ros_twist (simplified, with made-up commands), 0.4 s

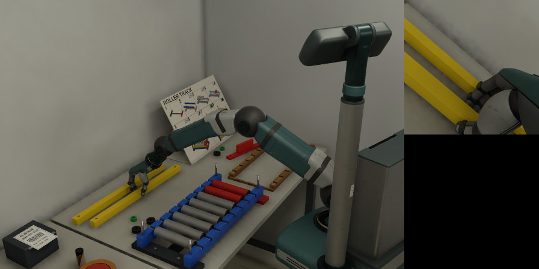R 729 294 22, -2 6 -100, 96 29 0, 18, tips 16 31 124, 23 64 125, 7 63 125. Base. Camera -640 1078 955, 71 -57 -41, -63 -77 -2

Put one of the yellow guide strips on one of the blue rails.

twist: {linear: {x: 0.001, y: 0.001, z: 0.092}, angular: {x: 0.00, y: 0.00, z: 0.00}}
gripper: {position: 0.003}
thumb: {thumb_x: 0.000, thumb_y: 0.000, thumb_z: 0.000}
index: {index_x: 0.000, index_y: 0.000, index_z: 0.000}
middle: {middle_x: 0.000, middle_y: 0.000, middle_z: 0.000}
cmd_vel: {linear: {x: 0.000, y: 0.000}, angular: {z: 0.000}}
